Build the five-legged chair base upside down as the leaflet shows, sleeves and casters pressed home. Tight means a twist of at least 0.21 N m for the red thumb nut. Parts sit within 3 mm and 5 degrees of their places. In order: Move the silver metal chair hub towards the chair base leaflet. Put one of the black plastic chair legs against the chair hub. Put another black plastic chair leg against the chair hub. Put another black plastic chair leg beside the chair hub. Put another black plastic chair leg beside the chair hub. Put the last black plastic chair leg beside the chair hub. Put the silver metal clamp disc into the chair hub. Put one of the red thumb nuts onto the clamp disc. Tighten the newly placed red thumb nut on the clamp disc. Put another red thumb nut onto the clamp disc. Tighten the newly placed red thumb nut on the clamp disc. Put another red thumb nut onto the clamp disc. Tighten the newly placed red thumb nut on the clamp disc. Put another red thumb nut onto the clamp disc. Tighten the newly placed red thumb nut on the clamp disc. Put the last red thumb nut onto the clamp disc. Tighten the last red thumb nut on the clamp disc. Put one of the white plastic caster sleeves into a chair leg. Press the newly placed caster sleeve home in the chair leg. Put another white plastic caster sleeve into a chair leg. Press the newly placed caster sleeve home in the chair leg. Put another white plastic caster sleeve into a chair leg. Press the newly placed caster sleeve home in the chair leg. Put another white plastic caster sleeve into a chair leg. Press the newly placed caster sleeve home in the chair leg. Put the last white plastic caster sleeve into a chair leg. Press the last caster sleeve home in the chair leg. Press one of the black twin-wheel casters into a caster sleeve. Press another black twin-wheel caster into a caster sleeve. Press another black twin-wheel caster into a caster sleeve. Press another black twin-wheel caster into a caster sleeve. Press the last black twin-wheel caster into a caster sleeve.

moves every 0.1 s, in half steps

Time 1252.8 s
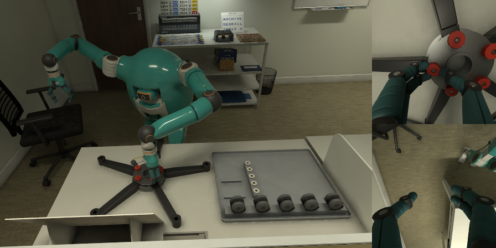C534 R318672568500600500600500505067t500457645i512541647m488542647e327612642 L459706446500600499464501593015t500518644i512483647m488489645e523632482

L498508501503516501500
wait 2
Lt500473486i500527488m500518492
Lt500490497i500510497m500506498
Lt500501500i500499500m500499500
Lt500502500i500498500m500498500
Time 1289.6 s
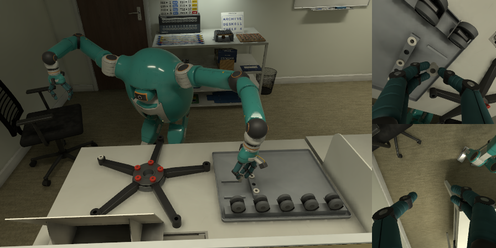C534 R314672578500600500600500496067t500457645i512541647m488542647e328612649 L547688428488599505416492446014t500516645i512484647m488485646e555620502

B506491444
B507489437
B508488431
B508488427
B508488425
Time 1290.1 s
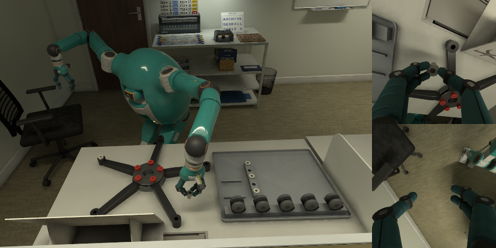C534 R306672613500600500596500471067t500457645i512541647m488542647e337612677 L493688408490599508405493470014t500516645i512484647m488485646e520620478

B508487425
B507487427
B507488430
B507490437
B506491444
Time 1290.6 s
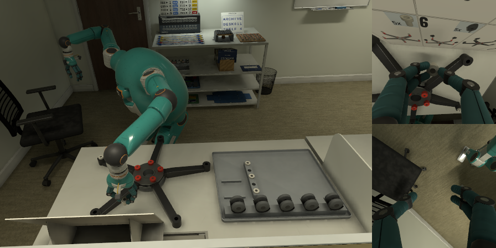C534 R307672650500600500585500447067t500457645i512541647m488542647e355612704 L434687403492599511400493496014t500516645i512484647m488485646e477620463

B505492453
B504494464
B503496476
B501498488
hold
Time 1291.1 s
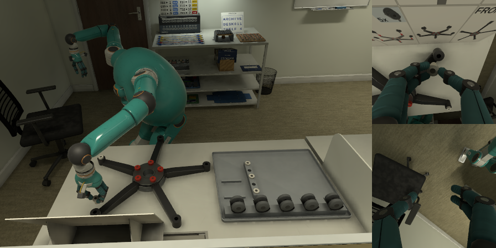C534 R310672664500600500579500438067t500457645i512541647m488542647e365612714 L411688405493599511400493506014t500516645i512484647m488485646e457620460

hold
hold
hold
L500500500500498500500
L497504499503490501500
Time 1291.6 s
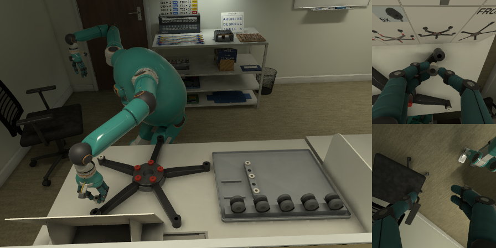C534 R311672663500600500579500438067t500457645i512541647m488542647e365612714 L412688405493599511400492504014t500516645i512484647m488485646e458619460

L496508500504482500500
L493512499506474499500
L490512499509466500500
L490514499511464499500
L492516498511464499500
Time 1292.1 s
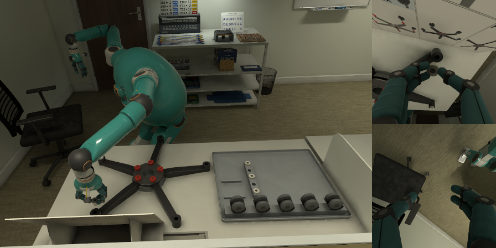C534 R311672663500600500579500438067t500457645i512541647m488542647e365612714 L409691405490598517403494475014t500516645i512484647m488485646e454622459

L490516499511464499500
L490514499510464497500
L491516500510468497500
L493520499508472498500
L496524500506484499500
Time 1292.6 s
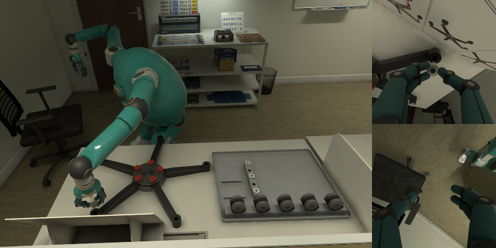C534 R311672663500600500579500438067t500457645i512541647m488542647e365612714 L407695405486597521414499448014t500516645i512484647m488485646e449626458

L499522498502494499500
L500514500i500519492m500515494
hold
hold
hold
hold
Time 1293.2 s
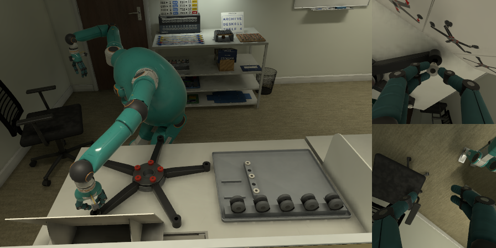C534 R311672663500600500579500438067t500457645i512541647m488542647e365612714 L407699405486597522416500446014t500516645i512484647m488485646e449627458

L496506497503500496500
L492512498505502493500
L490516499505502493500
L495514498
L500510500501500497500
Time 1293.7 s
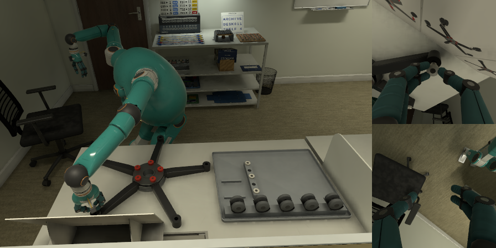C534 R310672663500600500579500438067t500457645i512541647m488542647e365612714 L406702405491596525415505447014t500516645i512484647m488485646e441631457

L500506500
L500504500
L502504499
hold
L501502497
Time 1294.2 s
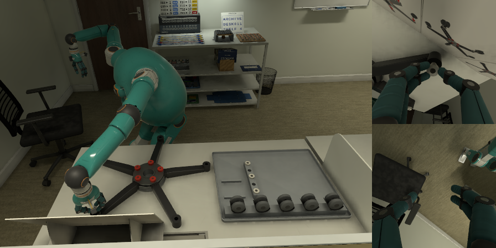C534 R311672663500600500579500438067t500457645i512541647m488542647e365612714 L406703404491597525416506447014t500516645i512484647m488485646e441632457

L501504497
hold
L500502500493500495500
L497500504485500490500
L497500506483500489500
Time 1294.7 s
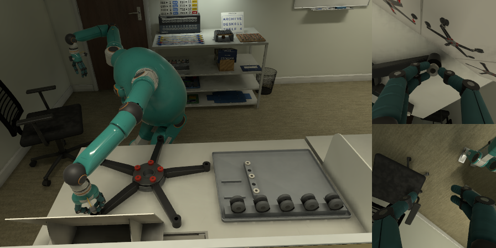C534 R311672663500600500579500438067t500457645i512541647m488542647e365612714 L406703405496598518416506447014t500516645i512484647m488485646e443630457

L497502506483500489500
L495504507484500491500
L495504507484500491500
L496504505489500492500
L497506504493500495500
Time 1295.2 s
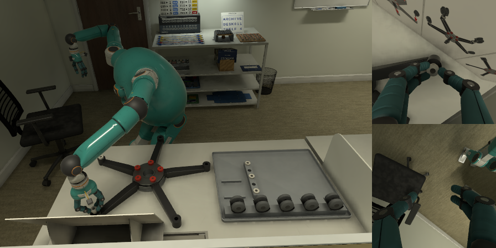C534 R311672663500600500579500438067t500457645i512541647m488542647e365612714 L405704406504600504416506446014t500516645i512484647m488485646e449625458

hold
hold
L500500500
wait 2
L500510500
L500518500
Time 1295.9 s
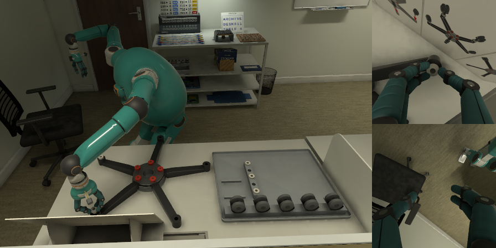C534 R311672663500600500579500438067t500457645i512541647m488542647e365612714 L405706406505600503416506446014t500516645i512484647m488485646e449625458

L500514500
hold
hold
Lt500490496i500510497m500507498
Lt500499500i500501500m500501500
Lt500501500i500499500m500499500
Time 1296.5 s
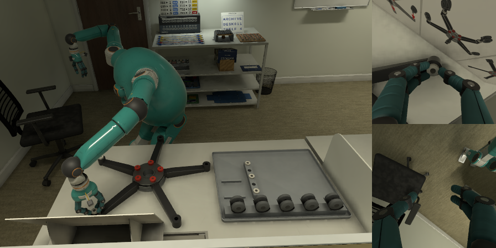C534 R311672663500600500579500438067t500457645i512541647m488542647e365612714 L405707406505600503416506446015t500517646i512484647m488485647e448625458

Lt500502500i500497500m500497500
Lt500503500i500496500m500496500
Lt500505500i500494500m500494500
Lt500505500i500493500m500493500
Li500494500m500493500
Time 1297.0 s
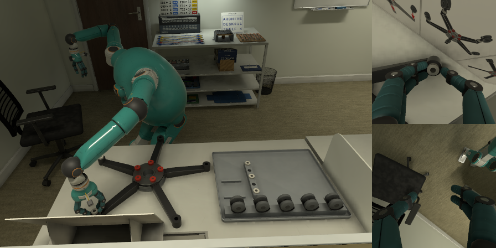C534 R311672663500600500579500438067t500457645i512541647m488542647e365612714 L405707406505600503416506446027t500522646i512478647m488479647e448625458

Li500498500m500497500
Li500501500m500500499
Lm500501500
Lm500501500
L500498500
L500496500
L500488500
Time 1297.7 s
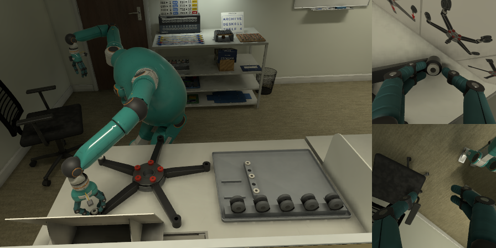C534 R311672663500600500579500438067t500457645i512541647m488542647e365612714 L405707406505600503416506446030t500524646i512477647m488477646e449625458

L500478500
L511478508e516480505
L534488520
L537502521
L519512510
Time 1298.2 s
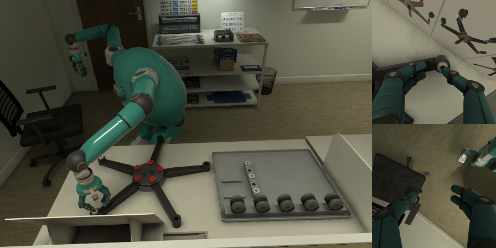C534 R310672663500600500579500438067t500457645i512541647m488542647e365612714 L409703409505600503416506446030t500524646i512477647m488477646e455621459

L504520503
L499524503
L499520503
Lt500503501
L501506502t500504501
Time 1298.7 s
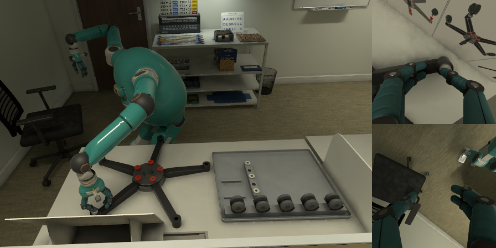C534 R311672664500600500579500438067t500457645i512541647m488542647e365612714 L410706410504600502416504445027t500521644i512477647m488477646e456622459

L501488502t500505502
L500468500t500505502
L499452498
L500460500t500499500
L500482500
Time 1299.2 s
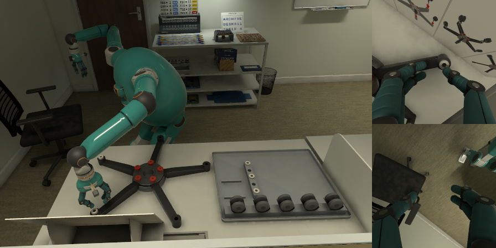C534 R311672663500600500579500438067t500457645i512541647m488542647e365612714 L410698410505600503416506446032t500526646i512477647m488477646e457620460

L500496500
hold
hold
L500498504500510500500t500501499i500499500m500499500
L500496512500520500500
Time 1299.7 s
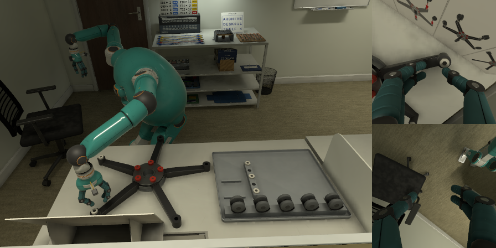C534 R311672663500600500579500438067t500457645i512541647m488542647e365612714 L410697410505600503413506450031t500525645i512477647m488476646e458619460

L501496518501528502500t500501500
L501496522501534502500i500499500
L500494525499536503500
L499494523499538503500
L500494521501536502500
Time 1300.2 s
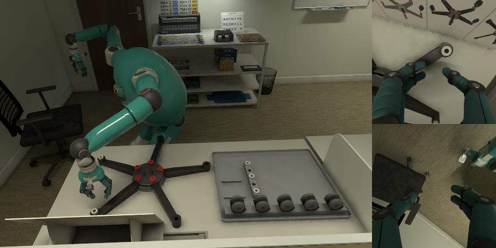C534 R311672663500600500579500438067t500457645i512541647m488542647e365612714 L410696416504600502402504481033t500525646i512476647m488476646e463618461

L502496520501530502500
L500496516501522502500
L500498509501514502500
hold
L500500500500502500500
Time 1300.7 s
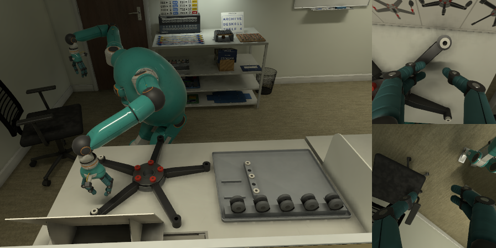C534 R311672663500600500579500438067t500457645i512541647m488542647e365612714 L410695419503600502400503496033t500525646i512476647m488476646e466617462

hold
hold
B499500501
B496503505
B490508514
B482514524
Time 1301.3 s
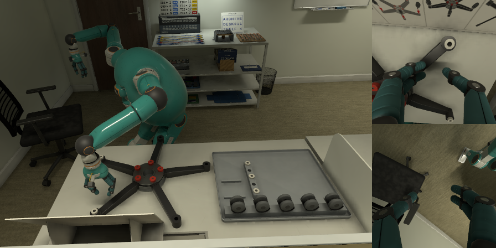C534 R311672661500600500580500440067t500457645i512541647m488542647e366612712 L416695419503600502400503495033t500525646i512476647m488476646e471617463

B474520533
B467524541
L503500501 B461527548
B458530554
B455532557
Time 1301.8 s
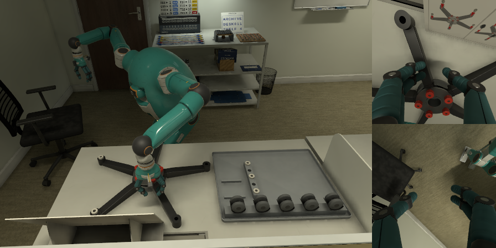C534 R326672639500600500589500454067t500457645i512541647m488542647e371612699 L469695418503600502402503478033t500525646i512476647m488476646e516617470

B454532559
B453532559
B455531557
B458530554
B462527549
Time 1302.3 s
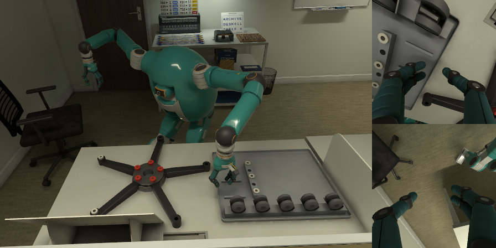C534 R351671615500600500597500474067t500457645i512541647m488542647e381612683 L539695430502600503410503457033t500525646i512476647m488476646e573617491

B467524542
B473519534
B480514526
B488509516
B496504506
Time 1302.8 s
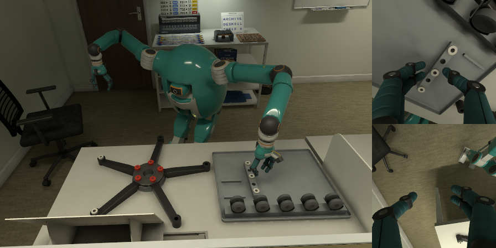C534 R366671605500600500599500486067t500457645i512541647m488542647e388612676 L574695443501600503415502447033t500525646i512475647m488476646e601617508

hold
hold
hold
hold
hold
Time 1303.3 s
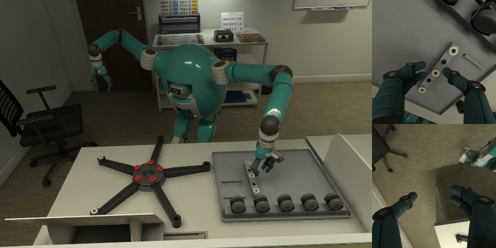C534 R366672604500600500599500486067t500457645i512541647m488542647e388612676 L575695443501600503415503447033t500525646i512475647m488476646e601617508

hold
hold
L497500504500508500500
L493502508498516501500
L489502513498524501500
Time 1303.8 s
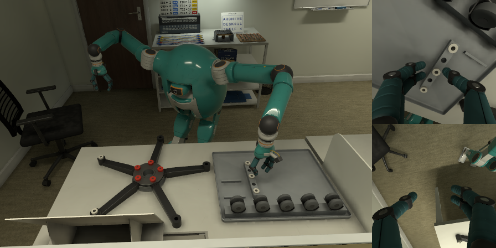C534 R366672604500600500599500486067t500457645i512541647m488542647e388612676 L574695444501600502412502452033t500525646i512475647m488476646e602617509

L488502516498530501500
L486502517498534501500
L486502517498534501500
L486504517498534501500
L486504517499532503500
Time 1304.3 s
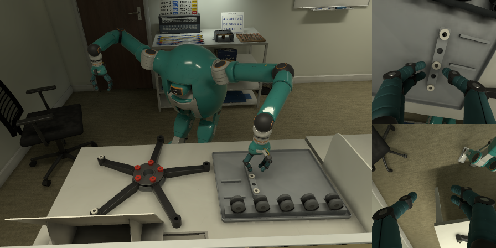C534 R366672604500600500599500486067t500457645i512541647m488542647e388612676 L570696449501600500401501484033t500525646i512475647m488476646e604616511

L489508513501528502500
L491514509500522500500
L494518506500512500500
L497518504500504500500
hold
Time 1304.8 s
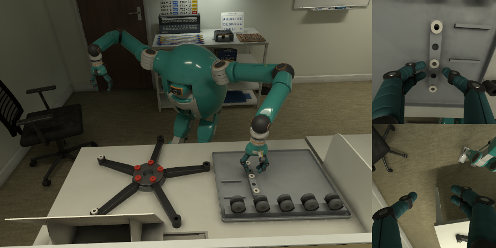C534 R366672604500600500599500486067t500457645i512541647m488542647e388612676 L568700451500600500400500498033t500525646i512475647m488476646e604616511

L500504500
hold
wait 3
L500516500498502501500
L498532501
L498536501500502500500
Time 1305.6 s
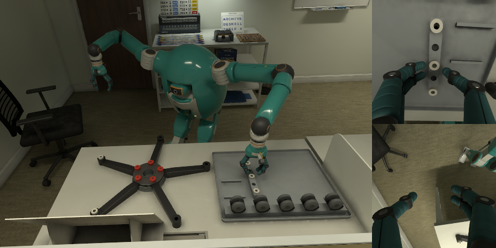C534 R366672604500600500599500486067t500457645i512541647m488542647e388612676 L568704451500600499400500499033t500525646i512475647m488476646e604617511

L498534501
L500524500
L502516499
L500508500
hold
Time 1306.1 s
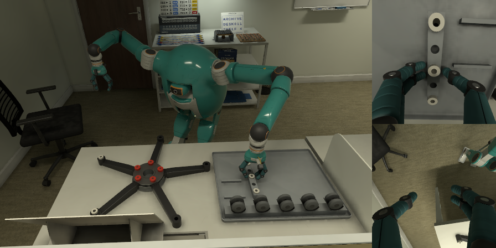C534 R366672604500600500599500486067t500457645i512541647m488542647e388612676 L568710451500600500400500499033t500525646i512475647m488476646e603619509

hold
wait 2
Lt500495500i500505500m500505500
hold
Lt500495500i500505500
Lt500495500i500505500m500505500
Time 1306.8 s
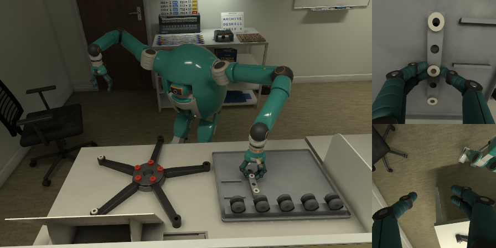C534 R366672604500600500599500486067t500457645i512541647m488542647e388612676 L568710451500600500400500499023t500520646i512480647m488480646e603619509

Lt500495500i500505500m500505500
Lt500497500i500505500m500505500
Lt500496498i500503499m500502499
Lt500493497i500505498m500504498
Lt500490497i500507498m500506498
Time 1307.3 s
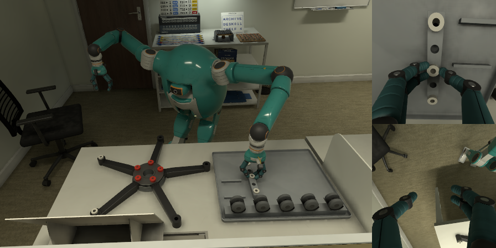C534 R366672604500600500599500486067t500457645i512541647m488542647e388612676 L568709451500600500400500499017t500518645i512483647m488483646e603618509

Lt500490497i500507498
Li500508498m500507498
Lt500490496i500509497m500508498
Lt500489496
L502490499
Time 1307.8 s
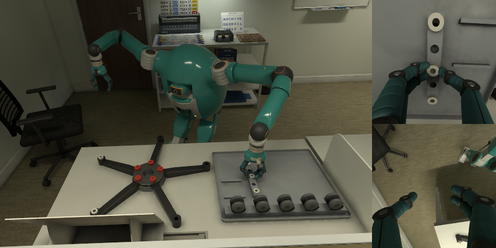C534 R366672604500600500599500486067t500457645i512541647m488542647e388612676 L568709451500600500400500499016t500517645i512484647m488484646e603618509

L502472499t500487495i500510496m500509497
L500454500
L501448502t500486494i500511496m500510496
L483458511
L454476529504502500500t500484494i500513496m500511496
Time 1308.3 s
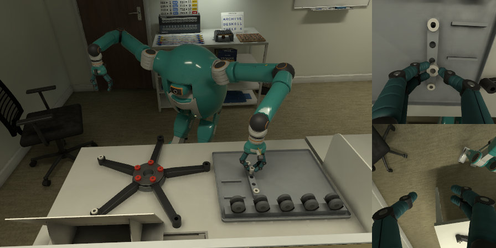C534 R366672604500600500599500486067t500457645i512541647m488542647e388612676 L566698453500600500400500499015t500516645i512484646m488485646e605616512

L433488543506502499500
L419496553506500499500t500483493i500514495m500512496
L415498558507500501500t500483492i500515494m500513495
L412498557505502502500t500486494i500513495m500510496
L412498557505502502500e471498472
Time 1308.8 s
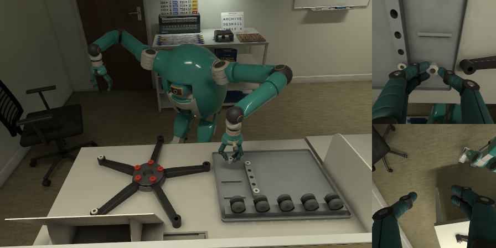C534 R366672604500600500599500486067t500457645i512541647m488542647e388612676 L543697468500600505400500501015t500516645i512484647m488485646e601617508

L414498556507500501500
L414498556507500501500
L415500558507500501500
L412498557507500501500
L412498557507502501500e441506459
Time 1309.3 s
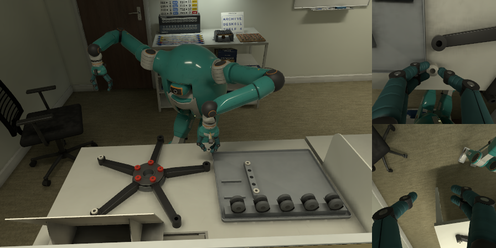C534 R366672604500600500599500486067t500457645i512541647m488542647e388612675 L519696484500599511400500501015t500516645i512484647m488485646e590618498

L414496556507502501500e436498462
L417496557e430504463
L415498558504500500500e428508464
L414500556507500501500e420510466
L412500557507500501500e416508471
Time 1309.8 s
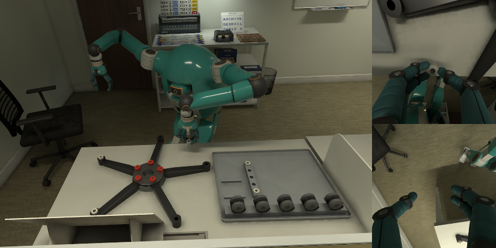C534 R366672604500600500599500486067t500457645i512541647m488542647e388612676 L498696498501599516400501502015t500516645i512484647m488485646e570619488

L412496557507502501500e410506476
L413496558507502501500e408506482
L414498556505500502500e409508488
L414498556505500502500e412506493
L415498558507500501500
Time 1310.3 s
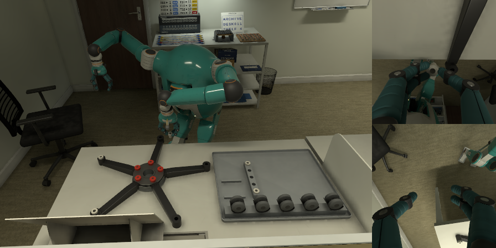C534 R366672604500600500599500486067t500457645i512541647m488542647e388612675 L472695516501597522400500503015t500516645i512484647m488485646e544621483

L421500552507500501500
L431504544
L452512533503500501500
L477518517
L495518503501500502500
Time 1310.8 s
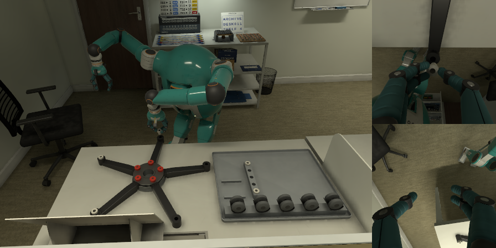C534 R366672604500600500599500486067t500457645i512541647m488542647e388612676 L458698525501597526400500503015t500516645i512484647m488485646e527625485

hold
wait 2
L500500500
hold
hold
L500506500497502495500
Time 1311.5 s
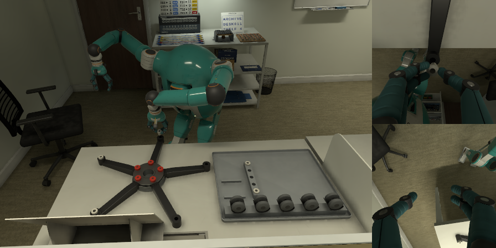C534 R366672604500600500599500486067t500457645i512541647m488542647e388612676 L459699525501597525400500503015t500516645i512484647m488485646e527625485

L500510500495504491500
L499512498495502491500
L499512498496502493500
L500510500
L500508500
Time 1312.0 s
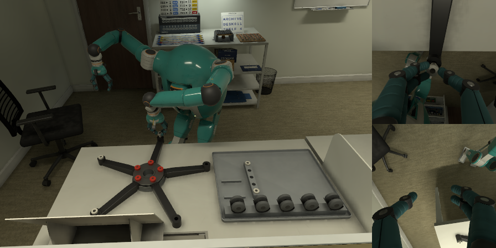C534 R366672604500600500599500486067t500457645i512541647m488542647e388612676 L459702524507597522400507505015t500516645i512484647m488485646e522626486

L500506500
L500504500i500514494
hold
L499502498
L500502496
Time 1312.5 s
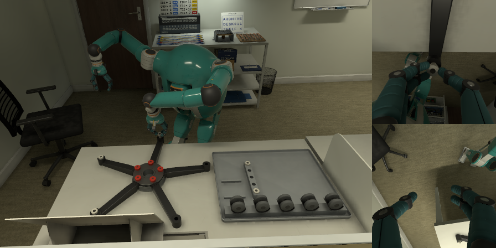C534 R366672604500600500599500486067t500457645i512541647m488542647e388612676 L459703524507597522400506505015t500516645i512484646m488485646e522627486

L501504497498500501500
L501502502491500500500
L500502504484500500500
L499502507479500500500
L499502507478500501500
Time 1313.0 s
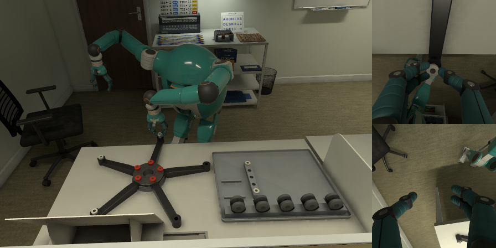C534 R366672604500600500599500486067t500457645i512541647m488542647e388612676 L459703525507599510400507504015t500516645i512484646m488485646e519624487

L500502509480500502500e477474512
L500504509480498502500e475476513
L499506507485500501500e481492508
L501510506491500500500
hold
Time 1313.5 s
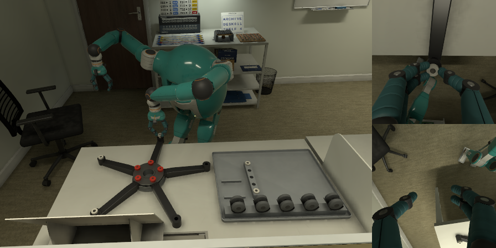C534 R366672604500600500599500486067t500457645i512541647m488542647e388612675 L459705526506600496400506503015t500516645i512484646m488485646e514621490

hold
hold
L500510500
L500518500
hold
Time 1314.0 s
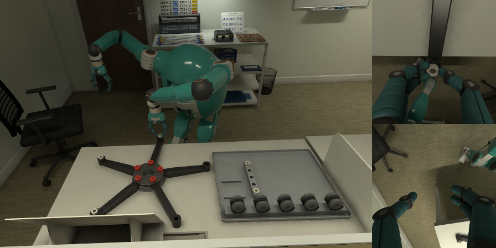C534 R366672604500600500599500486067t500457645i512541647m488542647e388612676 L459707526506600496400506503015t500516645i512484646m488485646e514622490

hold
hold
Lt500493498i500507498m500505499
Lt500499500i500501500m500501500
Lt500501500i500499500m500499500
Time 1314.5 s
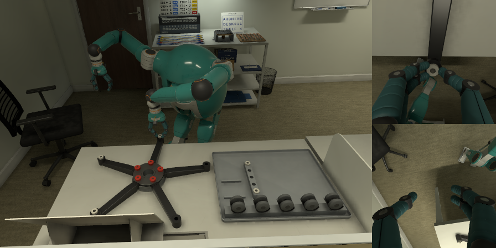C534 R366672604500600500599500486067t500457645i512541647m488542647e388612676 L459707526506600496400506503017t500517646i512483647m488484647e514622490

Lt500502500i500497500m500497500
Lt500503499i500496499m500496499
Lt500506500i500495500m500494500
Li500495500
Li500498500
